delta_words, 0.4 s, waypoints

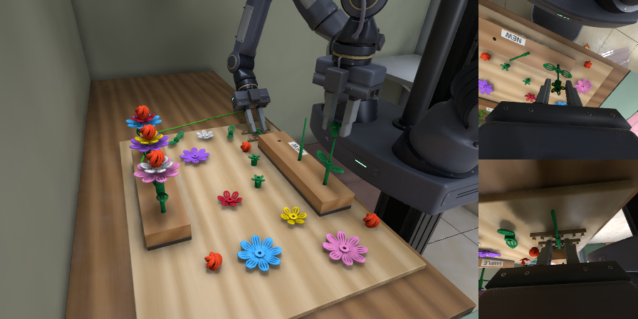R 67 398 826, 26 71 -66, 93 0 36, 24. L 192 241 518, 0 100 0, 63 0 -77, 29. Base. Camera 432, 1 53 85, 100 -2 0

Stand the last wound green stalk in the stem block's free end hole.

R right 1 down 5 near 1 tipaway 0 close 24 L right 3 down 12 away 2 tipaway 0 close 1 B500500500
